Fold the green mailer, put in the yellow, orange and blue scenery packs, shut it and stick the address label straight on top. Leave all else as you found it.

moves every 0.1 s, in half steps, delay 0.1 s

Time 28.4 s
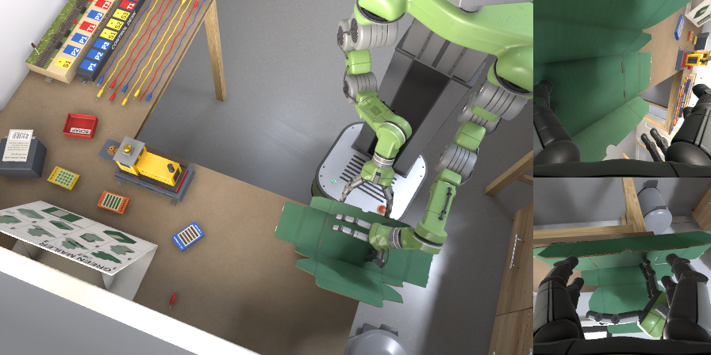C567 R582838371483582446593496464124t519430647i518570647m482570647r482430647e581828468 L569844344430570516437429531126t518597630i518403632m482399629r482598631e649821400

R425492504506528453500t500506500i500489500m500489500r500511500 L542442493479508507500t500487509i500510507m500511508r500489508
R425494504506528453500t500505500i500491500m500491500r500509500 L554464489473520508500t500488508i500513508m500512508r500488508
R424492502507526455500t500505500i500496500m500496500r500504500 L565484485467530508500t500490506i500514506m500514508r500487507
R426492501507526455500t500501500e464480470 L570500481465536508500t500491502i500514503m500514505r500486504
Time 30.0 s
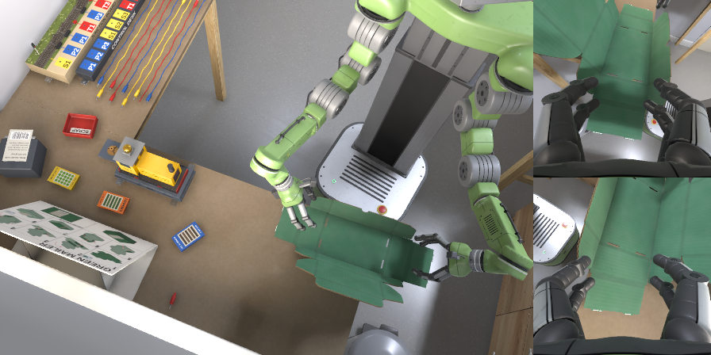C567 R537845365554579471491471405087t519448647i518552646m482551646r482448647e551806443 L621840329427566520518491598077t518551648i518458647m482457647r482542647e665819391

R471528485528528465500e448492461 L481564441491510499500e497502469
R475532484525524468500 L461568440
R485532488517518477500 L445550458
R500532494 L427526492
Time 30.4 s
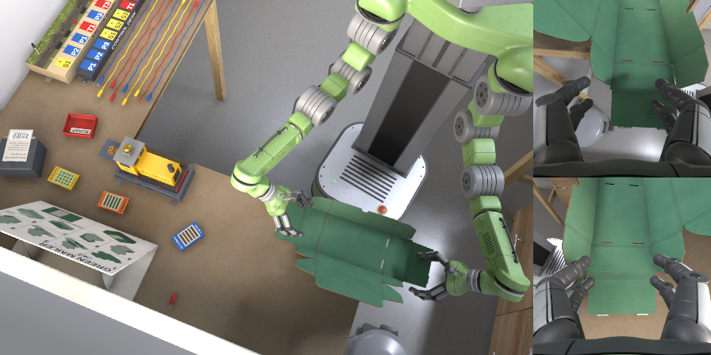C567 R532851361567569474468495405087t519448647i518552646m482552646r482448647e541804436 L620852318429567522529500596091t518554647i518447647m482446646r482553647e664818381

R509532501 L441508530
R513532502 L481496560504498499500
R511524502 L506492575508498497500
R510520503 L502488576510498498500
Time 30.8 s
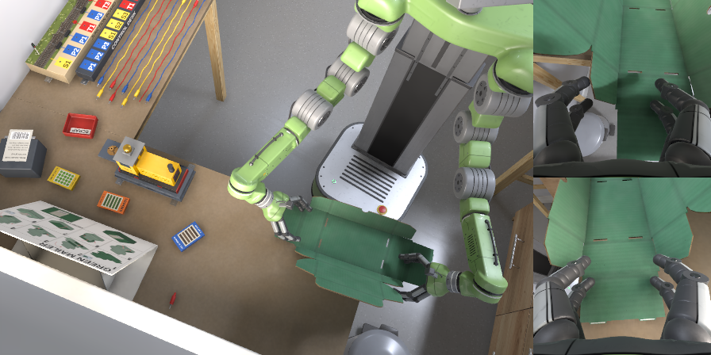C567 R532856360570567473464500407087t519448647i518552646m482551646r482448647e540805434 L610856319429567522529499596091t518554647i518447647m482446646r482553647e660821384

L476492568512500498500
Rm500499501 L449494552509502497500
Rr500501501 L433496537508502497500i500504501
L428500526i500506501
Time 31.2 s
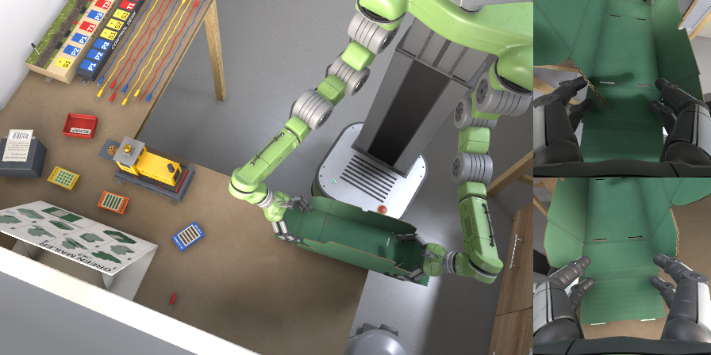C567 R533857359569567474464500407087t519448647i518552646m482552646r482447646e539805433 L607854335430567525527492596096t518554647i518442646m482446646r482553647e659822395

L435504519503502501500i500513503
Rr500504502 L452508515496504501500i500522504
R510520503501500497500m500498501r500505502 L502506499491498503500i500513502r500501500
Rm500497501 L563506486487492505500
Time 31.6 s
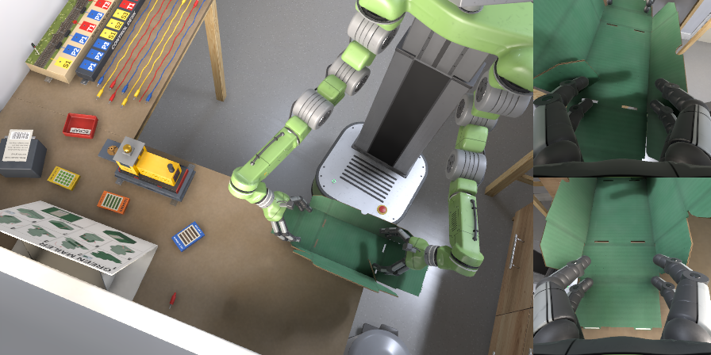C567 R532857359569567473464499407087t519448647i518552646m482553646r482445646e540806434 L595854339430567525526491596090t518554647i518447647m482446646r482553647e656824397

Rr500506502 L603506478489490504500
Rr500507502 L615506476492488503500i500497500
R510520503m500497501 L609506484498492505500i500494499
Rm500496501r500507502 L601508504501498515500i500493499r500503500
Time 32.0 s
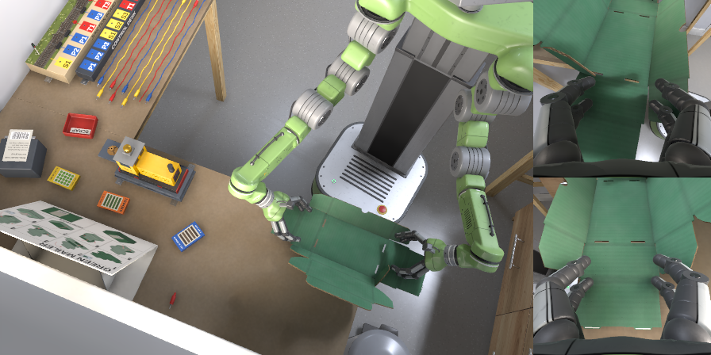C567 R532857360569567473464499407087t519448647i518552646m482553646r482446646e539806434 L612855335427567515519499598085t518554647i518453647m482446646r482552647e662825401

Rr500508502 L576512528508508527500
L537512550510518539500r500501500
Rm500495501r500509501 L492508554509520537500
L450502544
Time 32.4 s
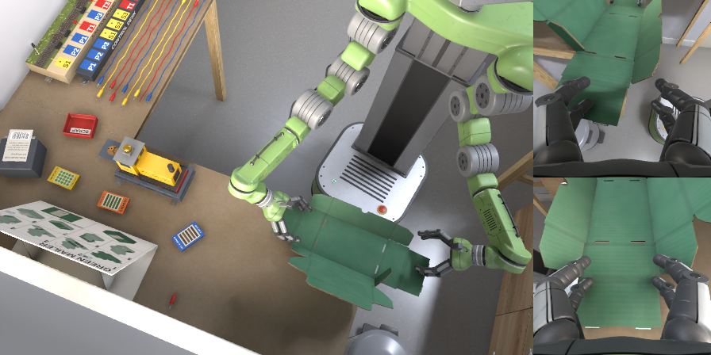C567 R532857360569567473464500407087t519448647i518552646m482553646r482446647e539805434 L627856338419556517521500598091t518554647i518447647m482446646r482554647e667824403

Rr500510501 L439496513497498497500
L459492474489484474500
Rm500494501 L470486451483482464500
Rr500511501 L458480454482488468500
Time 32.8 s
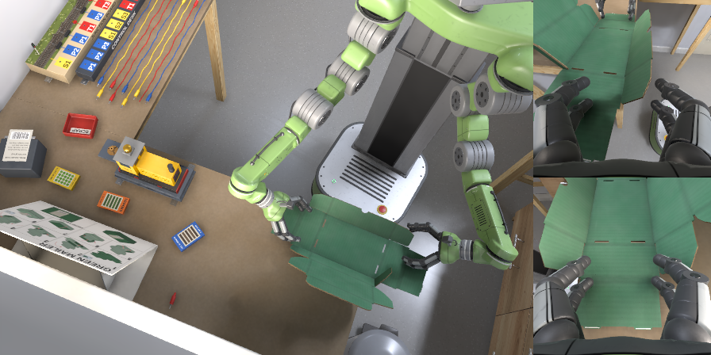C567 R532857360569567473464499407087t519448647i518552646m482553646r482446646e539806434 L618856343416551519523502597091t518554647i518447646m482446646r482554647e665826407

L439484473484498480500t500499500
Rm500493502r500512502 L426490495488506491500
L426496512493510498500
Rm500492501r500513501 L431498521496508499500
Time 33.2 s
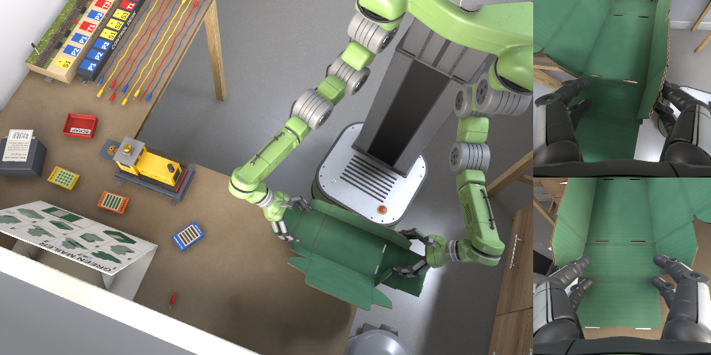C567 R532857359569567473463500407087t519448647i518552646m482553646r482446646e540806434 L607854337426566511522509597092t518555646i518447646m482446646r482554647e661826405

Rm500493501 L440504524498506501500t500498500
L447506523
Rr500513501 L466506512506500498500
L494504496517500494500
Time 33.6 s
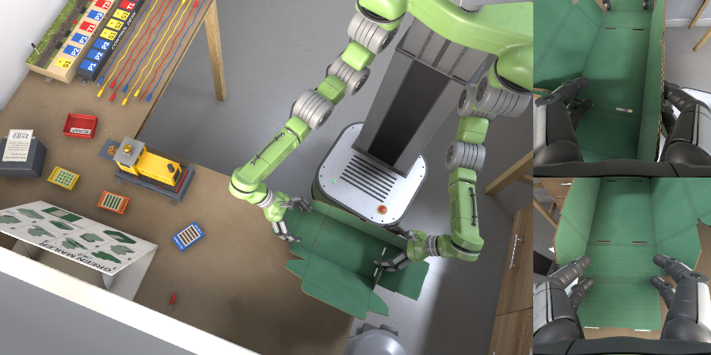C567 R533857359569567473463500407087t519448647i518552646m482552647r482447647e540806434 L595854341426566513526511596091t518554646i518447646m482446646r482554647e658827406

Rm500492500r500513501 L510502486519500495500
Rr500513501 L509502488t500498501
Rr500514501
hold
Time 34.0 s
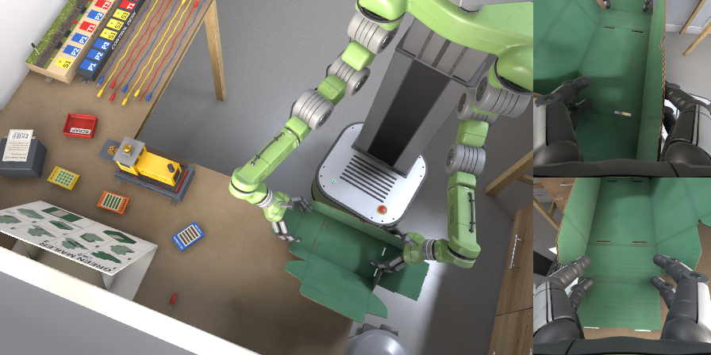C567 R533857359569567473463500407087t519448647i518552646m482552647r482447647e540806434 L594855340428567519526501596092t518555646i518447646m482446646r482554647e657825402

Lt500497500
Rr500515501 L510494505501504497500
L530486517502514499500t500497500
Rm500491501 L552482513500516500500
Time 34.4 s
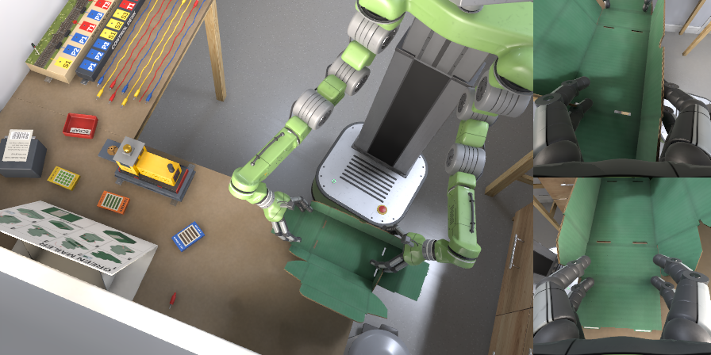C567 R533857359569567473464500407087t519448647i518552646m482552646r482447646e540806434 L595854341429567520527500596091t518553647i518447646m482446646r482554647e657825402

L572490493t501500500
Rr500516501 L583504472501504502500t500501500
L584520461502502506500t500502500
L562524459503498508500
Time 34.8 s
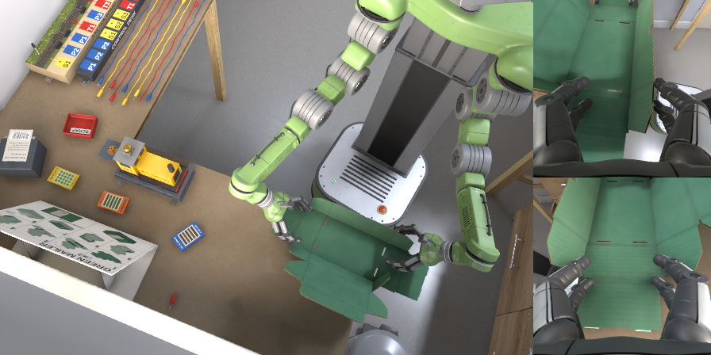C567 R533857359569567473464500407087t519448647i518552646m482553646r482447647e540806434 L606852341430567525534500594089t519552647i518447646m482446646r482554647e661821400

Rm500490501 L526516459500492511500
Rr500516501 L495504462497490510500
L481498464495492504500
Rr500517500 L475494466492494496500
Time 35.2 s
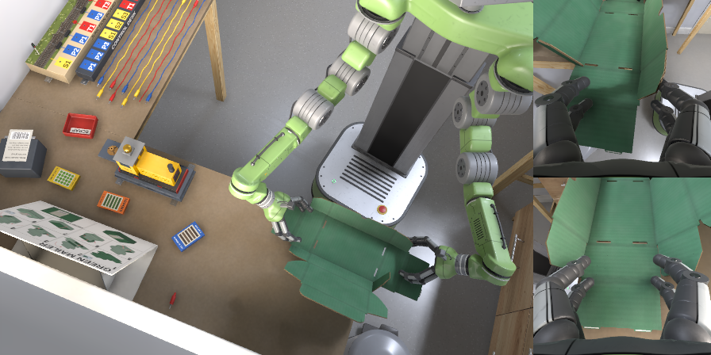C567 R533857359569567473464500407087t519448647i518552646m482553647r482447647e540806434 L616856332424561523531502595092t519554647i518447646m482446646r482554647e663821394

Rm500489500 L473492467490494491500t500498500
L478492474490496491500
Lt500497500
Rm500489501r500518501
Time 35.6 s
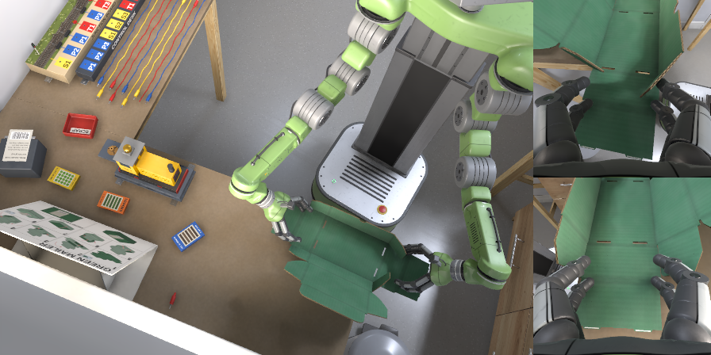C567 R533857359569567473463500407087t519448647i518552646m482553646r482447646e540806434 L611854325426565517528506596092t519555647i518447646m482446646r482554647e661821391

L498500501
Rm500488501 Lt500497500
L484500502500502500500
Rr500519501 L457498505499506498500t500497500
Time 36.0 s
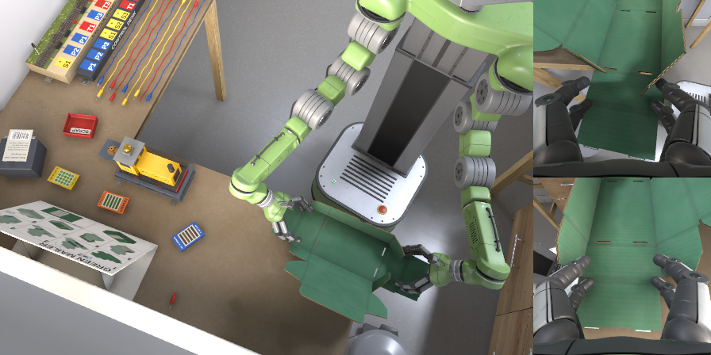C567 R533857359569567473463500407087t519448647i518552646m482553646r482447646e540806434 L611854325426566516528507596092t518555647i518447646m482446646r482554647e661821391

L436496512497510499500
Rm500487501 L430496525496512501500
Re503510503 L436500534494510502500e479516514
L441502536496508501500
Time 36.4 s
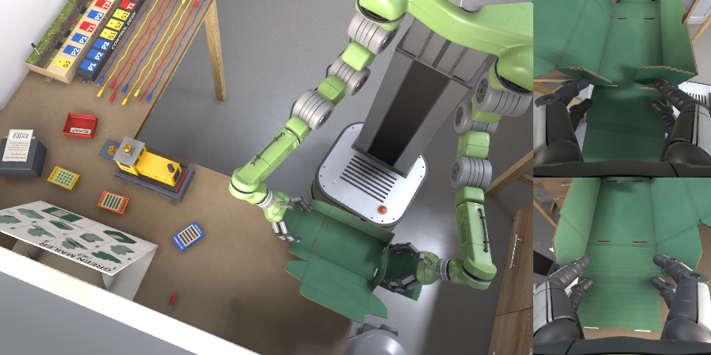C567 R533857359569567473464500407087t519448647i518552646m482552646r482447646e540806434 L602854326428566519533508594089t518552646i518447646m482446646r482554647e658821390

Rr500520500 L447502536t500501500
Rm500487501 L453502534498502501500
Rr500520500 L470506522506502498500t500502500
Rm500486501r500521500 L494506500516500492500
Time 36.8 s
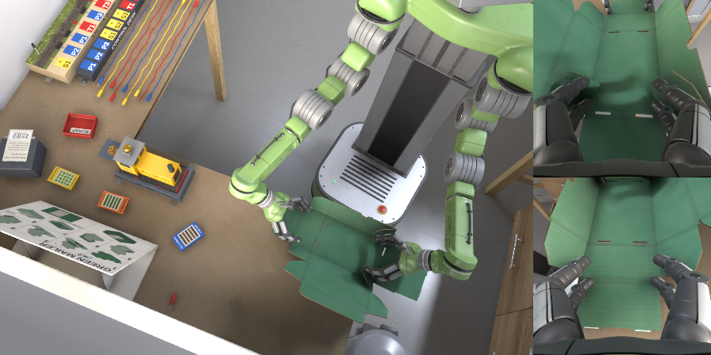C567 R533857359569567473464500407087t519448647i518552646m482552646r482447646e540805434 L591854334428566521537510592089t518551647i518446646m482446646r482554647e655824394

L508506487518500491500
hold
L503502497504500499500
Rm500486501
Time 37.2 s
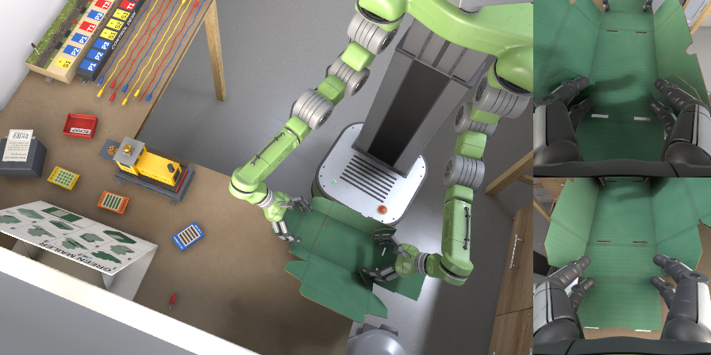C567 R533857359569567473463500407087t519448647i518552646m482552647r482448646e540805434 L589855334431567528538501593091t518553647i518446646m482447646r482553647e653821390

hold
Rr500521501 Lr500502499
Rm500485501 L484500504500502500500
L457500509498506501500
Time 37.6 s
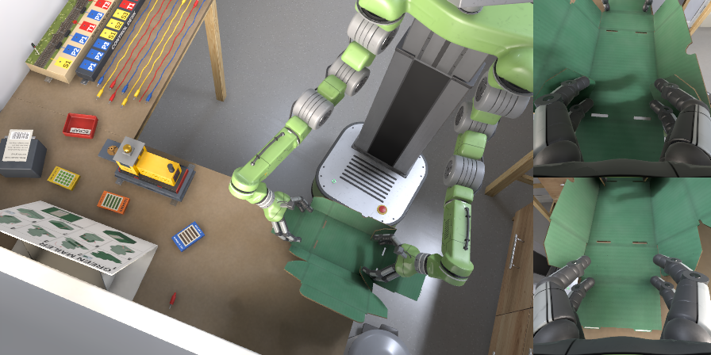C567 R533857359569567473463500407087t519448647i518552646m482552647r482448646e540806434 L589855334431567528538500593091t518553647i518446646m482447646r482553647e653821390

L437498520498510501500
Rr500521500 L432498531497512503500m500498501
Rm500485500 L440498539497512503500
L449500542496508501500
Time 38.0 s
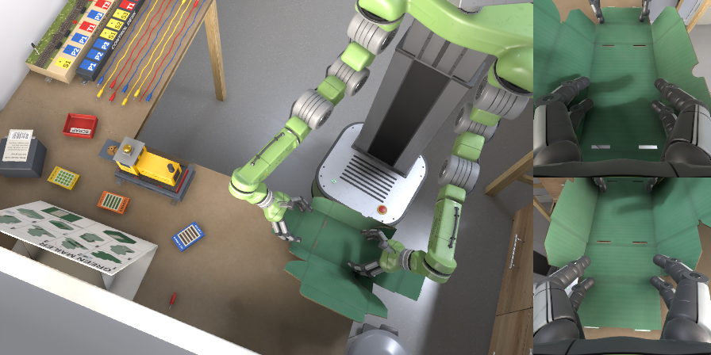C567 R533857359569567473464500407087t519448647i518552646m482552647r482448647e540805434 L579854338433567531543502590091t518553647i518446646m482447647r482554646e649821389

L455502540498504501500
L459504538m500501499
L472504523506502498500
L494506500514500493500
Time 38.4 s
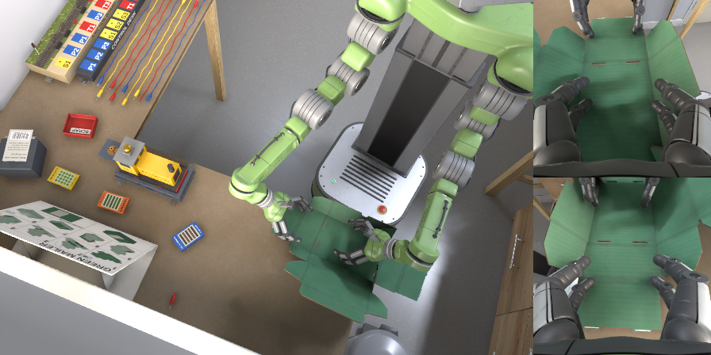C567 R533857359569567473464500407087t519448647i518552646m482552647r482448647e540805434 L568855347434567533547503588091t518553647i518446646m482446647r482554646e646822393

L507504485516500492500r500500501
L509502488511500494500
Lr500499500
L500500500r500499500
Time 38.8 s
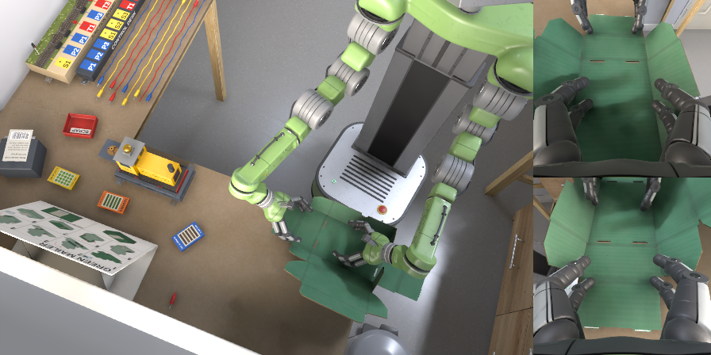C567 R533857359569567473464500407087t519448647i518552646m482551647r482448647e540805434 L569855346437567539547493588091t518553647i518446646m482446646r482555647e644820389

hold
Rr500522499
Rm500487500
R506516504 L511506490494490502500
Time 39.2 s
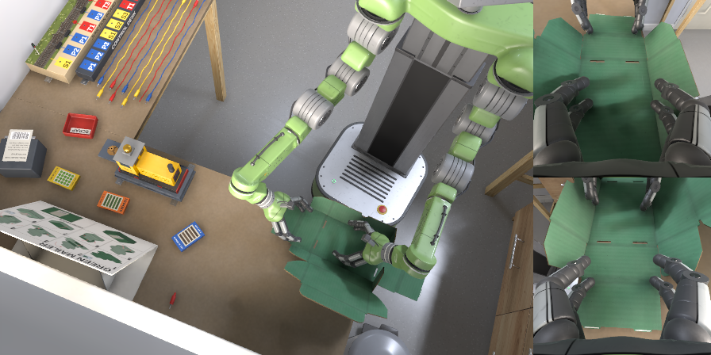C567 R533857359569567473464500407087t519448647i518552646m482551647r482449647e540805434 L569855346437567539547493588091t518553647i518446646m482446646r482554647e644820389

R506512504e503516503 L523512477489480506500e514510514
R498512507500498500500r500518500 L522514484489478506500
R491512510500496500500m500488500 L507514502494484502500
R478512514500494500500m500491500r500510500 L488512519498490501500
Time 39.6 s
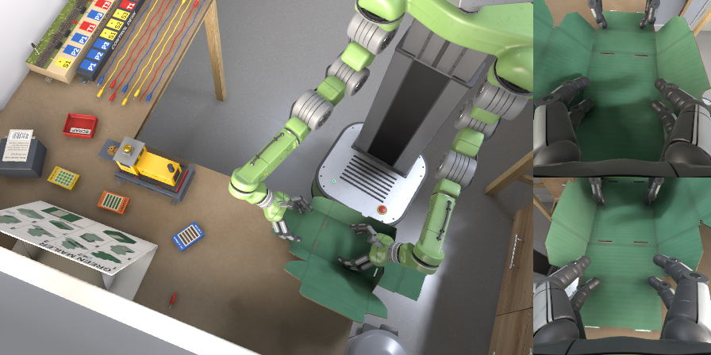C567 R533857360570567474465500406087t519448647i518552646m482546647r482457647e540806434 L572856342430566527537500593091t518553647i518446646m482447646r482553646e648822393

R464512519500492500500m500495500r500507500 L474512528499492498500
R461512521501492502500m500497500r500504500 L470512530499492498500
R465512521501492502500m500498500r500502500 L474512528499494498500r500503500
R476512517m500499500r500499500 L482512521500496500500
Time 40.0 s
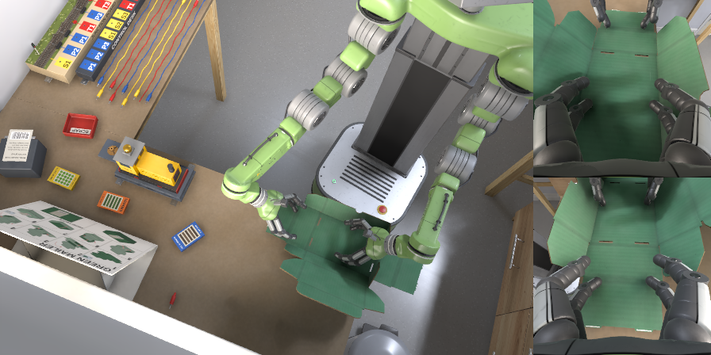C567 R528857362571566477469500405087t519448647i518552646m482545647r482459647e535803432 L568856346429567523531500595091t518553647i518446646m482446646r482551646e648824399

Rm500501500r500497500 Lr500504501
Rm500502500r500495500e499528503 Lm500501501r500505501e501526504
Rm500503500r500493501e501530502
Rm500504500r500491501e501522504 Lr500505500e501512502
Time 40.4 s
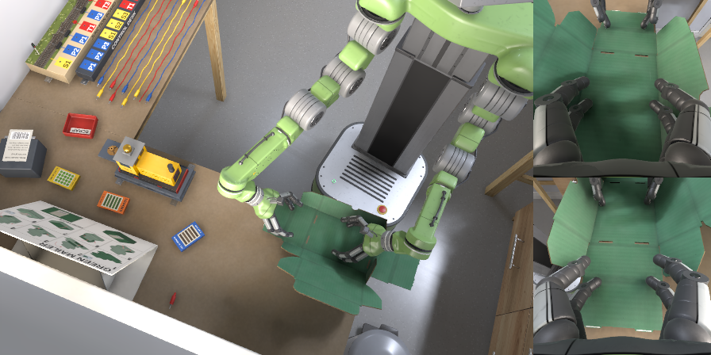C567 R526857363571566478470500405087t519448647i518552646m482545647r482459647e533803432 L566856348429566523530500595091t518553647i518446646m482446646r482552647e648825400

Rm500506500r500489500
R496512508m500508500r500488500
Rm500509500r500485500 Lr500505500
Rm500510500r500484499
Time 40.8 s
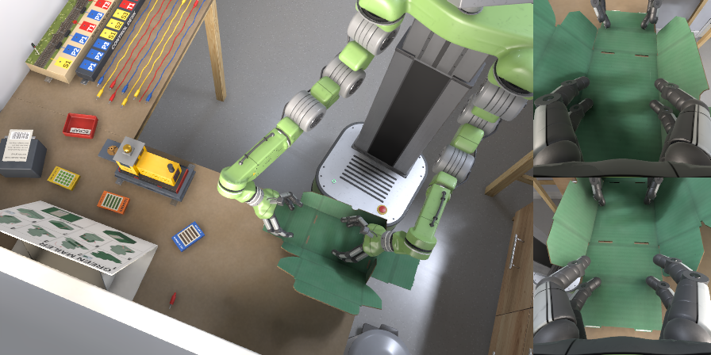C567 R526857363571566478470500405087t519448647i518552646m482545647r482458647e534805432 L566856348429566522530500595091t518553647i518446646m482446647r482552647e648826400

Rm500509499r500482499
Rm500508499r500480498 Lr500506499
Rr500479498
Rr500478498
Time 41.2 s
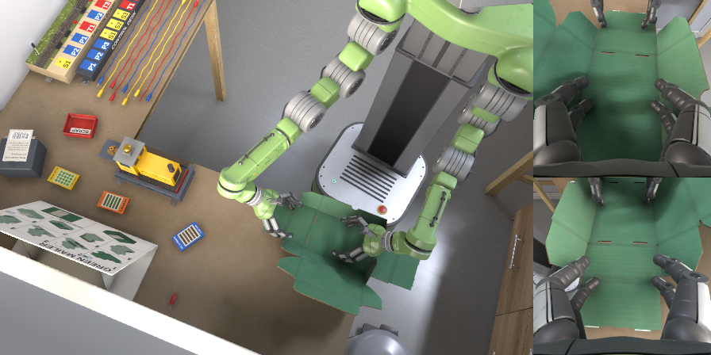C567 R525857363571566477470500405087t519448647i518552646m482555646r482457647e534805432 L566856348429566522530500595091t518553647i518446646m482447647r482553647e648826400

Rm500501500r500477497 L500514506
R495510510499500503500r500476497 L500518506
R475500502499518503500m500499500r500477497 L500520506
R455492487497538503500m500498500r500480497 L500522506m500499500
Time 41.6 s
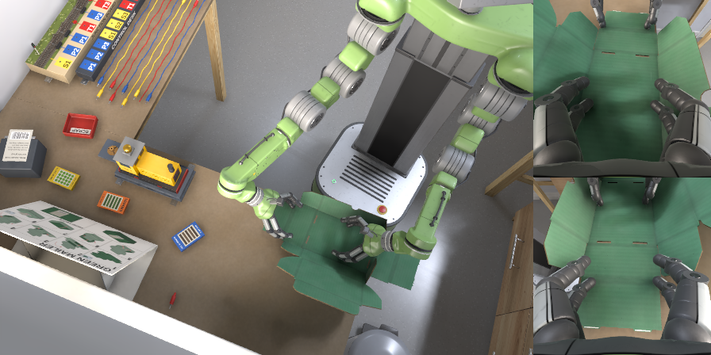C567 R525857362571566476468500405087t519448647i518552646m482556646r482447646e534805432 L566856348428566522530500595091t518553647i518446646m482447647r482553646e649827400

R453494453492546503500m500497501r500495499 Lr500506500
R470502424492540503500m500497501r500512502 L500522506
R506510421494528502500r500515502
R538508442494516502500m500498500r500512502
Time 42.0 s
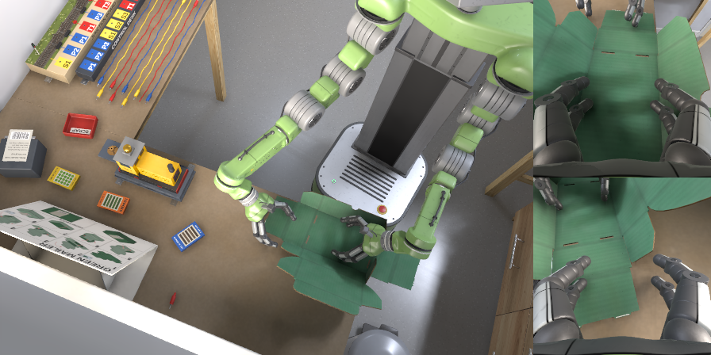C567 R517856352560566455443497418087t519448647i518552646m482553647r482437645e534809434 L566857348429567522530500595091t518553647i518446646m482447646r482553646e648827400

R558510477498506501500r500511502 Lr500506501
R561506504501498497500r500510502
R551498530507494495500r500505502 Lr500501501
R537490548511490494500e519508523 Lr500499501
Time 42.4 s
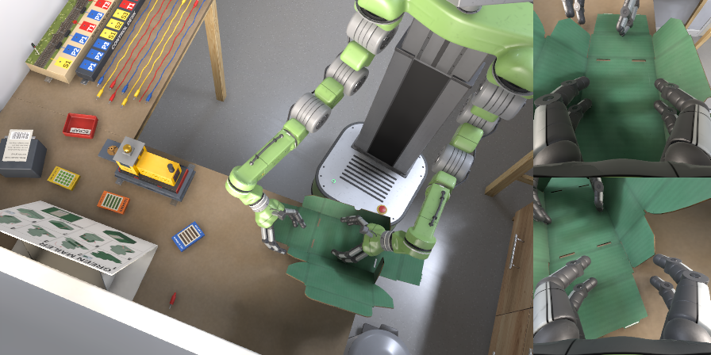C567 R526856349559567455441498419088t519448647i518553646m482552647r482453646e539812434 L566857348429567522530500595091t518553647i518446646m482445646r482559646e648826400

R542484551512484493500i500494501r500498501e516502515 Lm500501501r500497501
R558488543514478493500i500488502r500497500e518492504 Lr500496501e501504504
R576498515512476493500i500480504 Lr500494501
R587508488511476494500i500471505r500498499 Lr500493502
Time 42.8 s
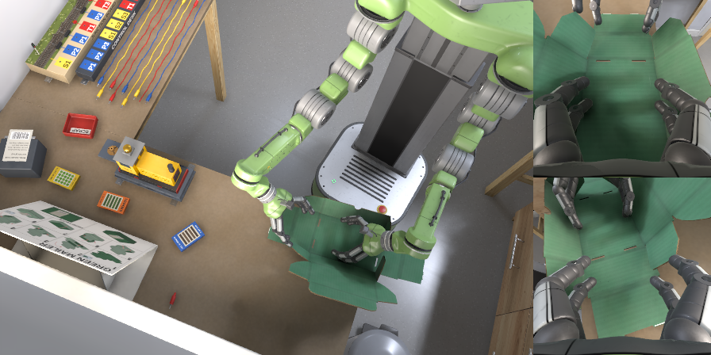C567 R532852358564567463447504415107t519448647i518572642m482551647r482451647e543812438 L566857348429567522530500595091t518553647i518446646m482446646r482560646e649826400

R583518472511480494500i500465506 Lr500490502
R571526472i500459506r500499500 Lm500502501r500488502
R536530489506490500500i500454506 Lr500485502
R498534513503494501500i500450505 Lr500484502
